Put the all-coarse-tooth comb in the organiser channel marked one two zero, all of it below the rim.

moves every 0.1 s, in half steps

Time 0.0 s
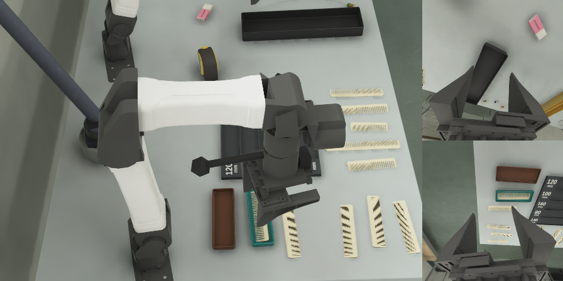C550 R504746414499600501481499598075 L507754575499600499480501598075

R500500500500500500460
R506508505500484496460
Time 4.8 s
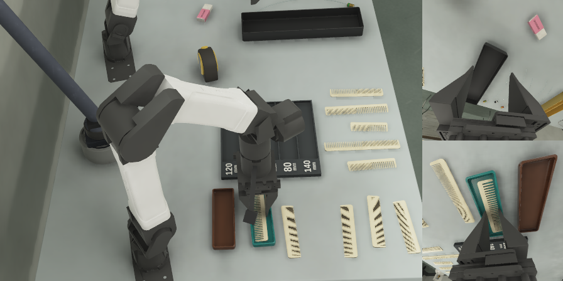C550 R506782435502600505400502504024 L507754575499600499480501598075

R485448513500502502500
R480432528500506504500
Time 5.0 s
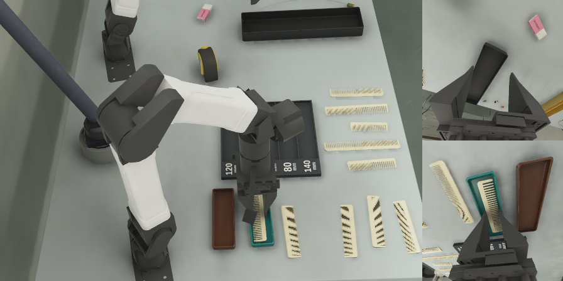C550 R505781435501600504400500504024 L507754575499600499480501598075

R475430560498510504500
R467440587496512506500
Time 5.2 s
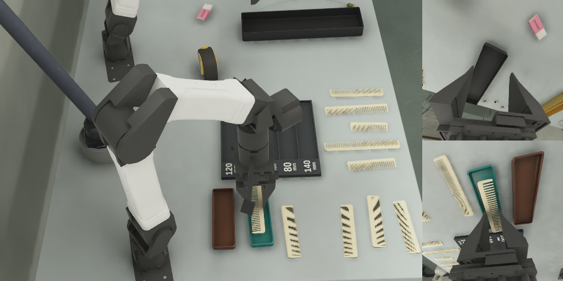C550 R505775438501600505400501504024 L507754575499600499480501598075

R455456610495516510500
R450472622493518513500
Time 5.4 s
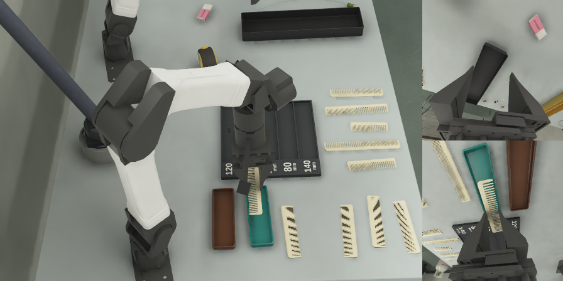C550 R503771447501600505400501504024 L507754575499600499480501598075

R450486630
R453496634
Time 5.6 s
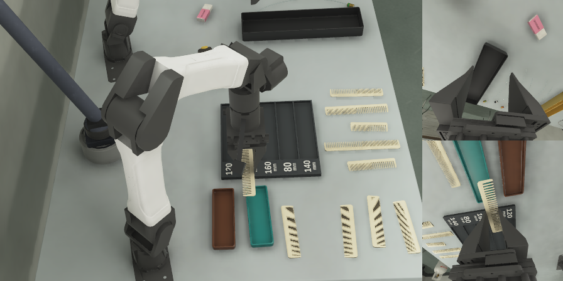C550 R500770456499600504400498505024 L507754575499600499480501598075

R457506634
R462516629496512504500
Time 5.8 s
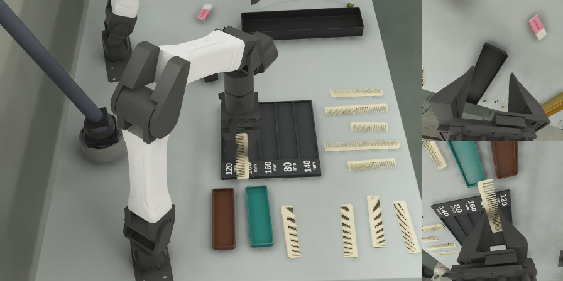C550 R497770467498600504400498506024 L507754575499600499480501598075

R469524619498510504500
R477530610500508502500
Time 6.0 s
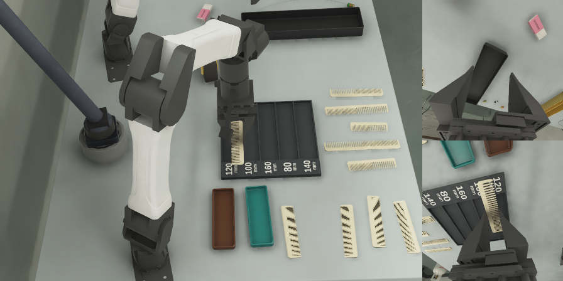C550 R495771477497600503400497507024 L507754575499600499480501598075

R484530596502506502500
R487528581504504500500
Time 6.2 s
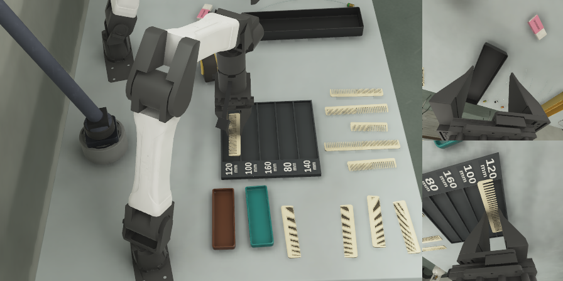C550 R493773484497600503400497508024 L507754575499600499480501598075

R491524565
R492522545504502500500
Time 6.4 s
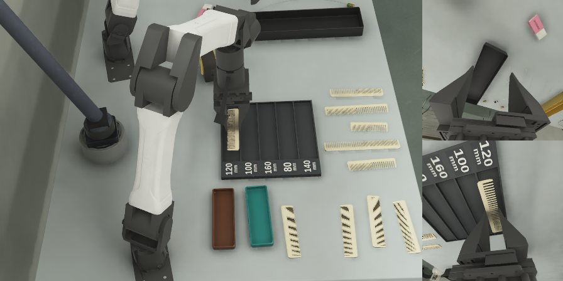C550 R493775488497600504400497508024 L507754575499600499480501598075

R492520525502500502500
R493518511498500502500
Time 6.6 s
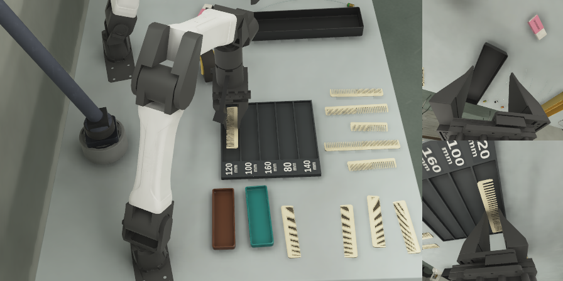C550 R492776490497600504400497508024 L507754575499600499480501598075

R492514505
hold
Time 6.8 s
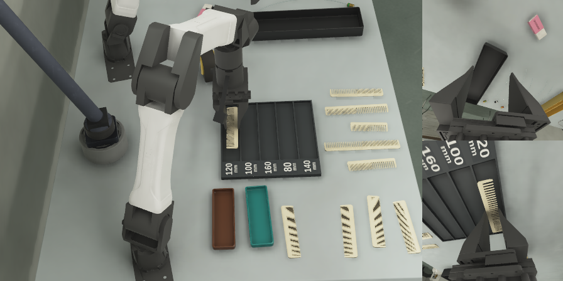C550 R492776490497600504400497508024 L507754575499600499480501598075

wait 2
R492518505498496502500
R492524505500492502500
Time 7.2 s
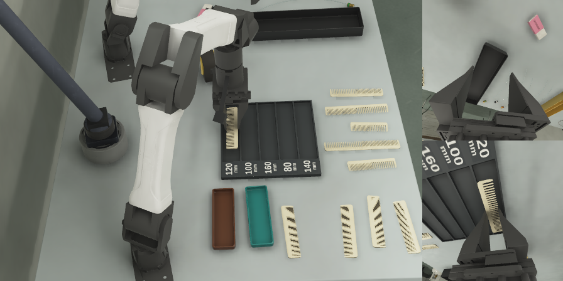C550 R492777490497600504400497508024 L507754575499600499480501598075

R491532507500490502500
R488540505500488504500
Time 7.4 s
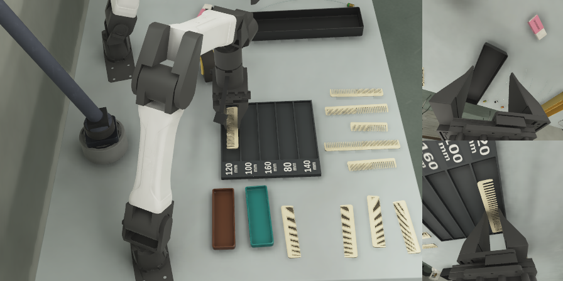C550 R492778491498600505400497506024 L507754575499600499480501598075

R488544501498490504500
R488544499
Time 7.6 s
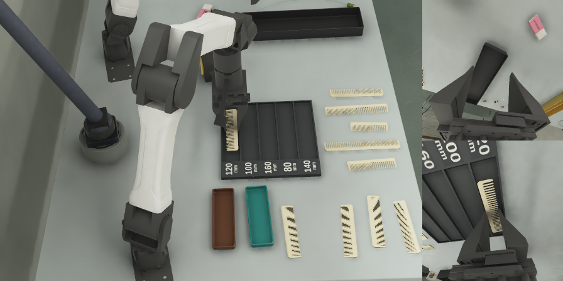C550 R492780491497600505400497505024 L507754575499600499480501598075

R490538497496494504500
R488532497
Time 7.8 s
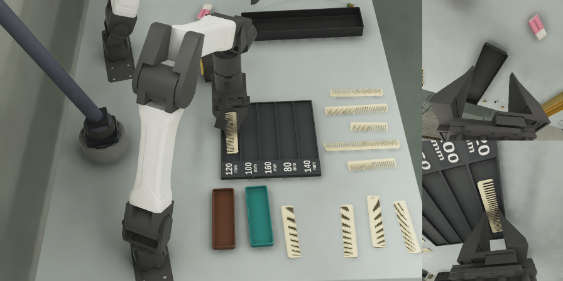C550 R492781491497600505400497504024 L507754575499600499480501598075

R490526497
hold
hold
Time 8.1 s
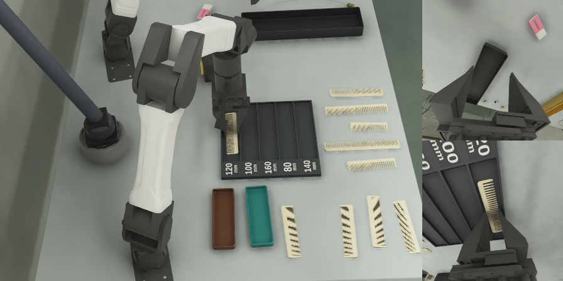C550 R492781491497600505400497504024 L507754575499600499480501598075

R490522497496496504510
R490522497496496504504
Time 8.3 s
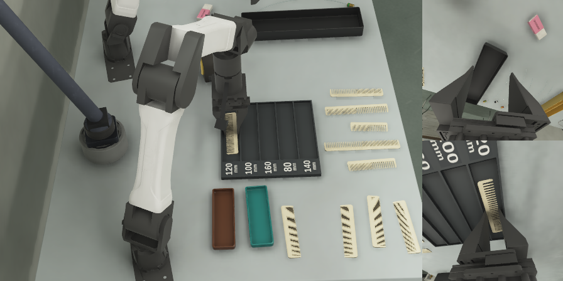C550 R491781491497600505400497504030 L507754575499600499480501598075

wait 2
R492504499498496502500
R494470498500496502500
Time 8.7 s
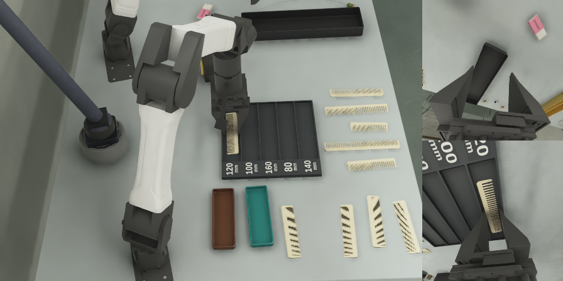C550 R491781491497600505400497504028 L507754575499600499480501598075

R492438497
R489406493498498502500
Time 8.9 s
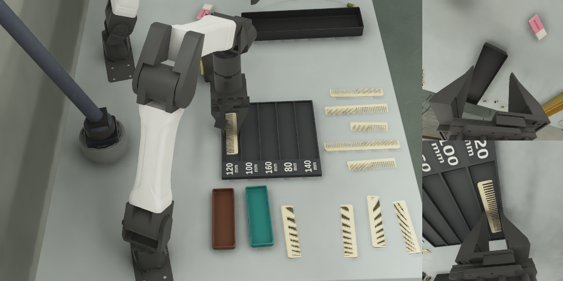C550 R491780490496600503400496504028 L507754575499600499480501598075

R490380495
R487366493502498502500
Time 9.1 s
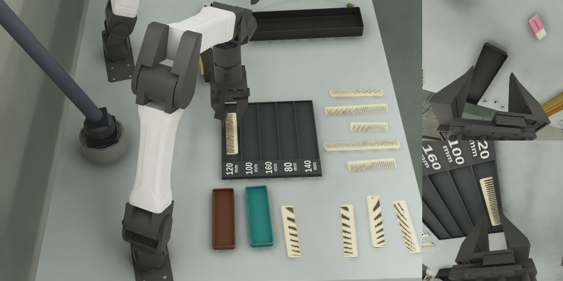C550 R492772490496600503400496504028 L507754575499600499480501598075

R485374491502498502540
R487400493502498502540
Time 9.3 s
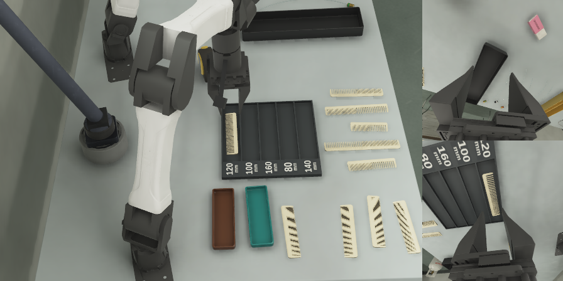C550 R492764491497600505400497504048 L507754575499600499480501598075

R487430493500498502538
hold
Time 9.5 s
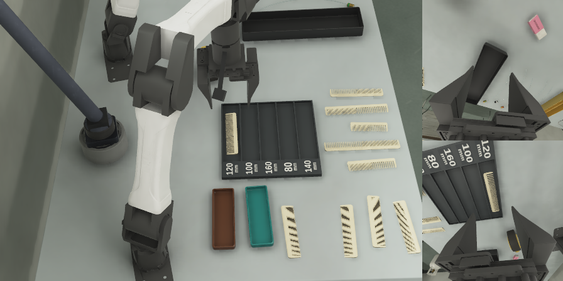C550 R492760491497600505400497504075 L507754575499600499480501598075

hold
hold
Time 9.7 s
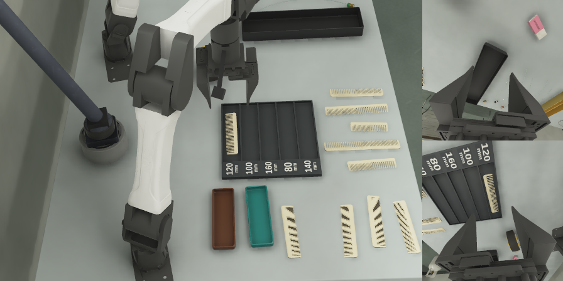C550 R491759490496600504400496504075 L507754575499600499480501598075

hold
hold
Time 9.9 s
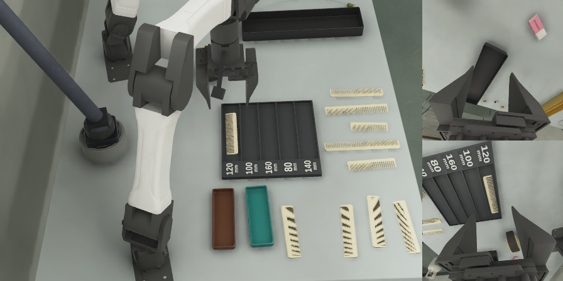C550 R491759489496600503400496504075 L507754575499600499480501598075

hold
hold
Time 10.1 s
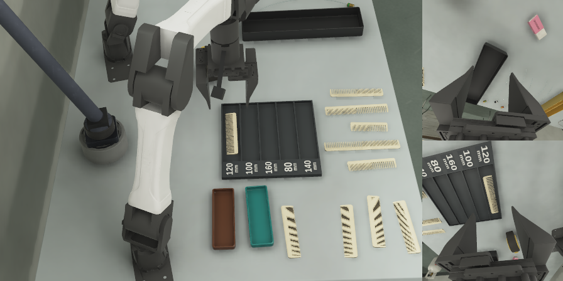C550 R491759489496600503400496504075 L507754575499600499480501598075

hold
hold
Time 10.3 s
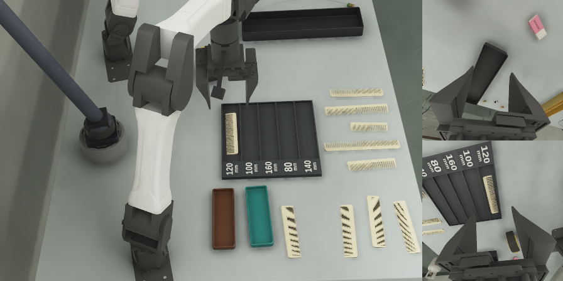C550 R491759489496600503400496504075 L507754575499600499480501598075

hold
hold
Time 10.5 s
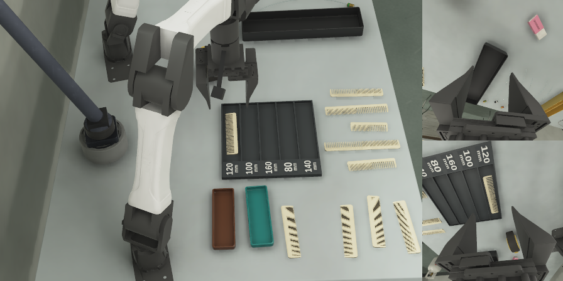C550 R491759489496600503400496504075 L507754575499600499480501598075

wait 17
R495484506506498500500
done
